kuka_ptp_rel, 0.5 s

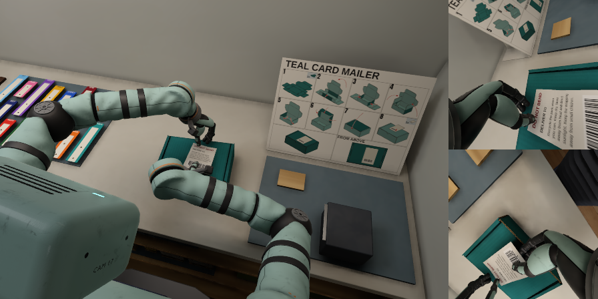R joints 64 20 -58 114 78 -135 -52, 472 10 945, 94 8 -33, -33 -2 -95, 9, tips 13 29 105, 18 52 105, 3 50 105. L joints 93 35 -81 73 104 -72 45, 582 28 928, -21 15 -97, -79 56 26, 15, tips 12 -26 105, 18 -55 106, 3 -54 106. Torso joints 238. Base. Camera 52 -203 1617, 59 18 -79, 26 -96 -2

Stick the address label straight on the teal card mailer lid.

R: PTP_REL {A1 -0.43, A2 0.36, A3 0.47, A4 0.41, A5 -1.72, A6 1.63, A7 -1.12}
R: GRIP(0.4)
R: SET_thumb({thumb_x 0.1, thumb_y 4.9, thumb_z -1.3})
R: SET_index({index_x -1.2, index_y -0.8, index_z -0.5})
R: SET_middle({middle_x 1.0, middle_y -2.3, middle_z -0.2})
L: PTP_REL {A1 3.45, A2 6.63, A3 -0.69, A4 6.95, A5 4.03, A6 -1.83, A7 1.50}
L: GRIP(13.3)
L: SET_index({index_x -0.6, index_y 7.6, index_z -1.2})
L: SET_middle({middle_x 0.0, middle_y 1.2, middle_z -0.3})
